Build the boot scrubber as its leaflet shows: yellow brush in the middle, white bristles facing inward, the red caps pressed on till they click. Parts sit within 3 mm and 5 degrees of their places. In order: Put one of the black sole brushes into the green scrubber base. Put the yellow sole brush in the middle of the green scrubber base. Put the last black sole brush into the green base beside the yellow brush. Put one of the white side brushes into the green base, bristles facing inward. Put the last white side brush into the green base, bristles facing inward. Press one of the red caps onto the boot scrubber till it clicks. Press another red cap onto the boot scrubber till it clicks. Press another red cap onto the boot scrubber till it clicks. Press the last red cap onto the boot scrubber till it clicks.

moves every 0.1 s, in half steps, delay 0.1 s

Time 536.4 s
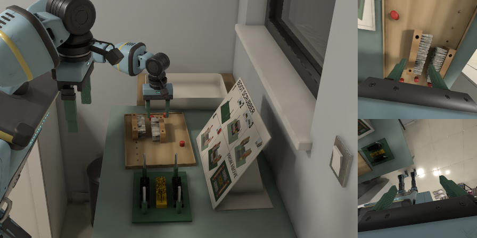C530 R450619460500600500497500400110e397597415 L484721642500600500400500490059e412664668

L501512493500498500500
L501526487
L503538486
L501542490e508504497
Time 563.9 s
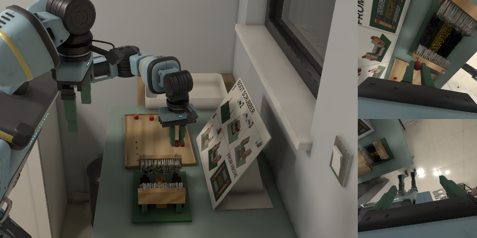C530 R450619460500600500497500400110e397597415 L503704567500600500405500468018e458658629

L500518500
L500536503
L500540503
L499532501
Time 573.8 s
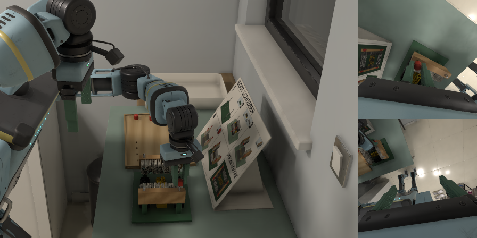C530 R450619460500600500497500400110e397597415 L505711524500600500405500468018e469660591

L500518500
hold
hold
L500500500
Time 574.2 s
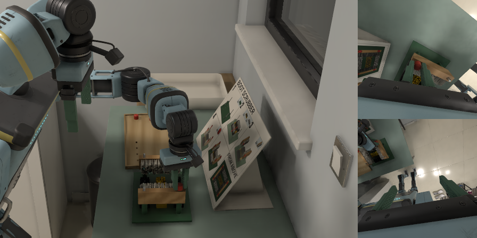C530 R450619460500600500497500400110e397597415 L505714524500600500405500468018e469662591

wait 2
L500506500
L500514500
L500516500
L500520500
hold
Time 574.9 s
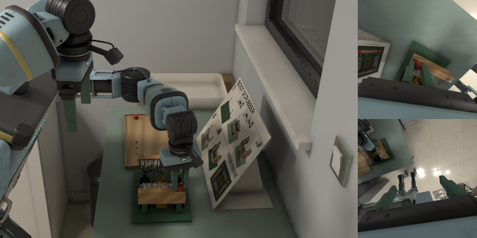C530 R450618460500600500497500400110e397597415 L505715524500600500405500468018e469663591

hold
L501514499
L501508499
L501504499
L500500500
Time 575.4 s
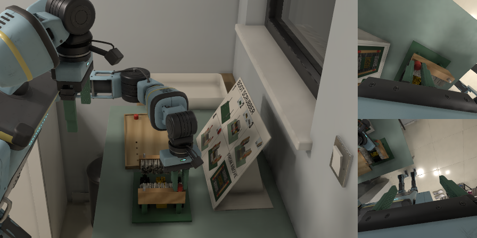C530 R450619460500600500497500400110e397597415 L505715524500600500405500468018e469663591

hold
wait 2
L501500499500500500514
hold
hold
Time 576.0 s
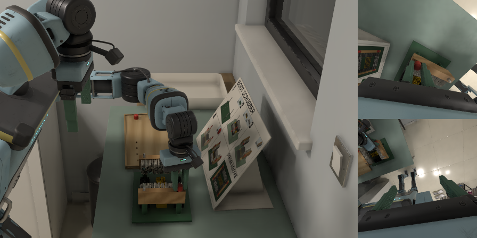C530 R450619460500600500497500400110e397597415 L506715523500600500405500468027e469663591

hold
L499488501
L500468503
L496458521500500500505
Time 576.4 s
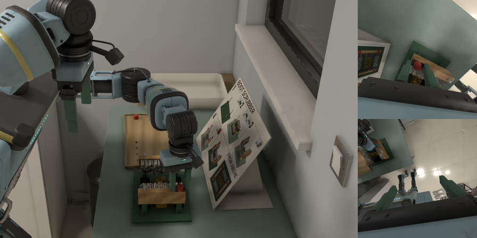C530 R450619460500600500497500400110e397597415 L505713524500600500405500468032e469661591

L489462557e495476557
L482476589e488480589
L479490606
L478500610
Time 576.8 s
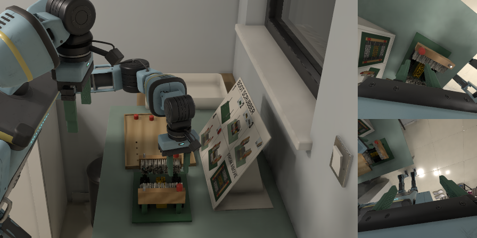C530 R450618460500600500497500400110e397597415 L503706537501600500405500468037e466658608

L478504610
L477504609
L478504608e455500591
L478502610
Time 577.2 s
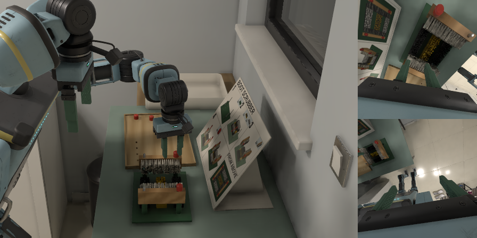C530 R450619460500600500497500400110e397597415 L498707561501600500405500468037e458659629

L478504610
L478508610
L479510609
L478512608
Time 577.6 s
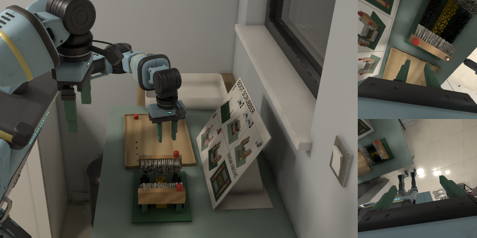C530 R450619460500600500497500400110e397596415 L493708584501600500405500468037e445661647

L478512610
L478512608e428500556
L478516608
L479518606
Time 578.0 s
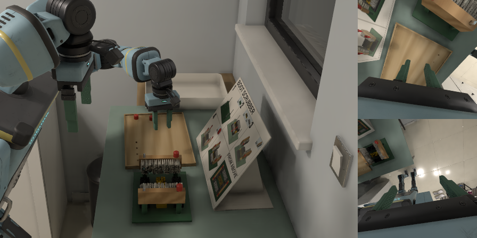C530 R450619460500600500496500400110e397597415 L489710605500600500405500468037e433662657

L479520609
L478520608
L478522608
L479522606
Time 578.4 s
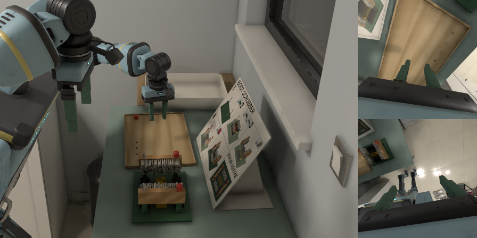C530 R450619460500600500497500400110e397597415 L485714628500600500405500468037e417664666

L478524608
L479524606
L479522603
L483518588
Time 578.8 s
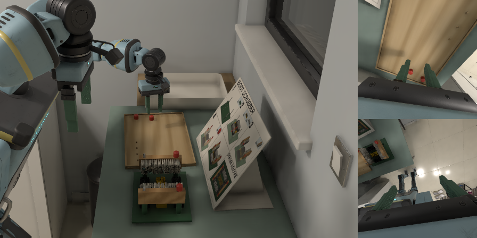C530 R450619460500600500497500400110e397597415 L479720654500600500405500468037e403664670

L486514568
L492510542
L499504518
hold
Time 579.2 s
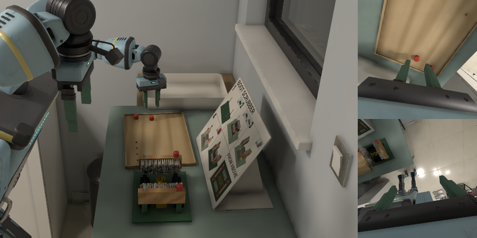C530 R450619460500600500497500400110e397597415 L477723667500600500405500468037e400664671

L500500500
hold
hold
L499520501
L499540501
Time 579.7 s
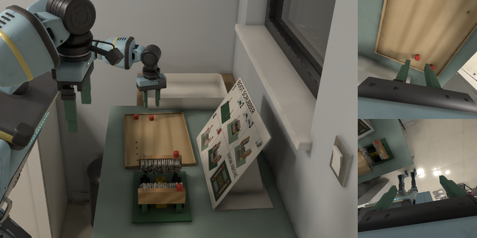C530 R450619460500600500497500400110e397597415 L477723667500600500405500468037e400664671

L500552500
L503554500
L500546500
L500534500
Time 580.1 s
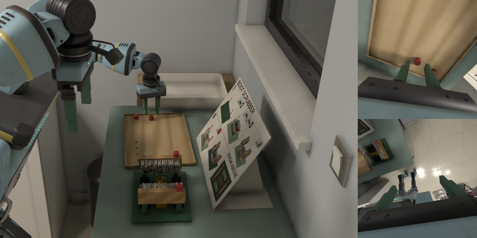C530 R450619460500600500497500400110e397597415 L477734667500600500405500468037e401666670

L500518500
hold
hold
L500500500500500500471
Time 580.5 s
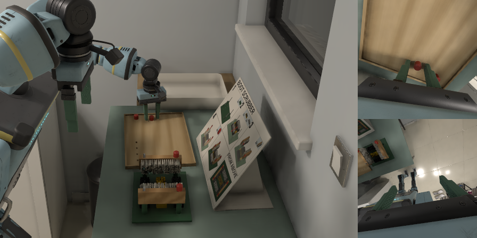C530 R450619460500600500497500400110e397597415 L477737667500600500405500468037e402666670

hold
hold
hold
hold
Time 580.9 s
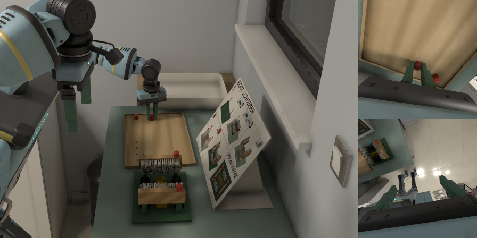C530 R450619460500600500497500400110e397597415 L477737667500600500405500468018e402666670

hold
L500480500
L499456499
L500428497
L500410492
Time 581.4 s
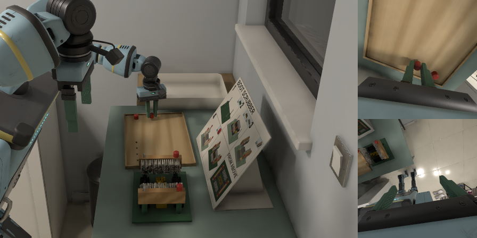C530 R450619460500600500497500400110e397597415 L477733667500600500405500468018e401666670

L500400477
L500404460
L501418436
L500438415e523490497
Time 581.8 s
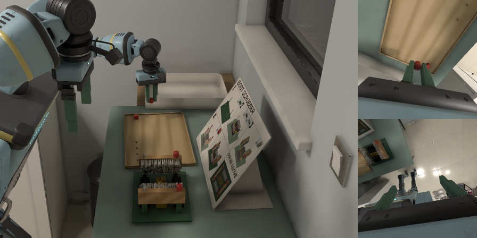C530 R450619460500600500497500400110e397597415 L477710661501600500405501468018e401663670

Re499498499 L499462401e528488494
L501478394
L501490391
L501494391
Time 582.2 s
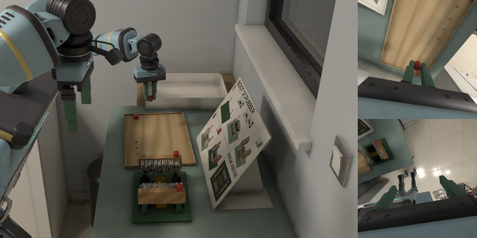C530 R450619460500600500496500400110e397596415 L477703642500600501405501468018e406661669

L501496391
L501498391e558492478
L501498391e564488473
L501498391e568488466
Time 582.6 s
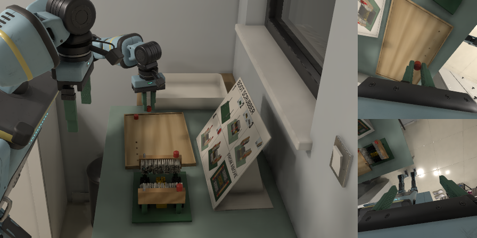C530 R450618460500600500497500400110e397596415 L477702616500600500405500468018e421660664

L499500390
L502500390
L499504390
L501502391e576492437
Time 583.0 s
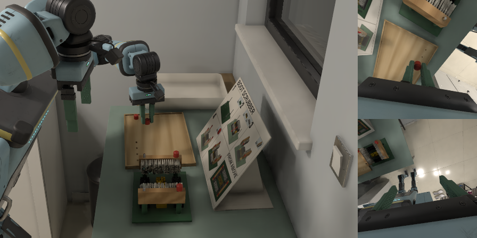C530 R450619460500600500497500400110e397596415 L477702592500600500405500468018e437659653

L501502394e572490433
L501502400e565490432
L501506422
L500514449
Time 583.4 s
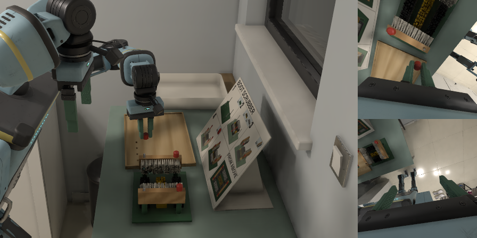C530 R450618460500600500497500400110e397597415 L477702572500600500405500468018e449657643

L500512475
hold
hold
hold
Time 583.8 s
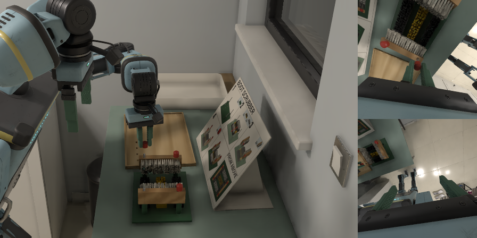C530 R450619460500600500497500400110e397597415 L477704565500600500405500468018e453658637

hold
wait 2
L499518501
L497536503
L497538503
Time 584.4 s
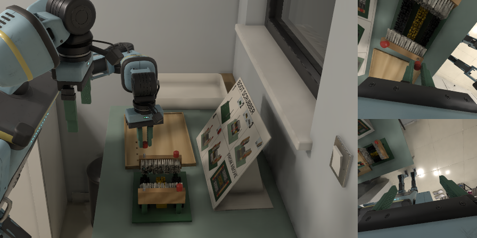C530 R450619460500600500497500400110e397597415 L477707565500600500405500468018e452660638

L500532503
L499524501
L500518500
hold
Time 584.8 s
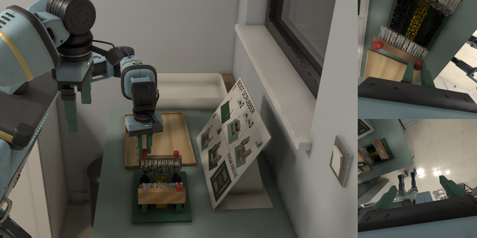C530 R450619460500600500497500400110e397597415 L477713566500600500405500468018e452663638

L500504500
hold
hold
L500506500
L500512500
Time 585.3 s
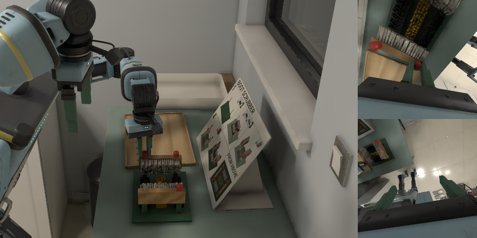C530 R450619460500600500497500400110e397597415 L477714566500600500405500468018e452663638

L500516500
L500520500
L501520499
hold
